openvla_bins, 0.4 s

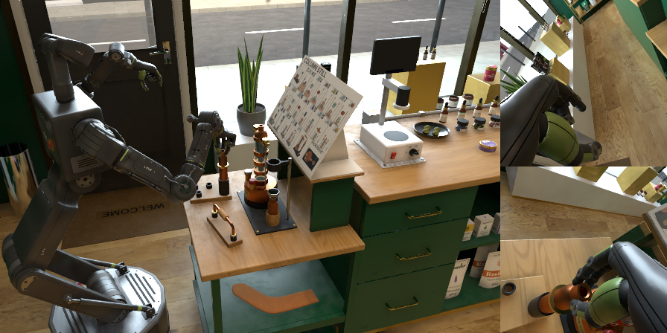R -113 -58 1802, 1 86 50, 48 -44 75, 16, tips 14 28 124, 24 58 126, 6 60 125, -10 41 58, -21 40 53. L -449 -371 2023, 17 81 56, -89 37 -27, 31, tips 15 -15 124, 15 -78 125, 6 -43 74, -10 -40 66, -21 -39 59. Base. Camera 1074, -1 -86 -50

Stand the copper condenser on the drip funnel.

128 111 119 128 128 128 2 128 130 127 128 127 128 128 127 127 128 128 127 128 129 126 128 128 128 128 128 128 81 128 128 128 128 128 128 128 128 128 128 128 128 128 128 128 128 128 128
